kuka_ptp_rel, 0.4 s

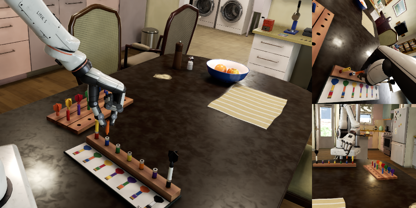R joints -39 0 135 -72 44 70, 471 180 132, 0 -26 -97, 100 0 0, 0, tips 21 49 176, 23 78 178, 9 64 90, -14 60 80, -31 59 73. Torso joints 460. Camera 102 -638 659, 50 74 -45, 85 -51 11

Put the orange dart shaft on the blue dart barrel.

PTP_REL {A1 0.04, A2 1.31, A3 0.24, A4 -1.51, A5 -0.90, A6 2.45}
GRIP(0.0)
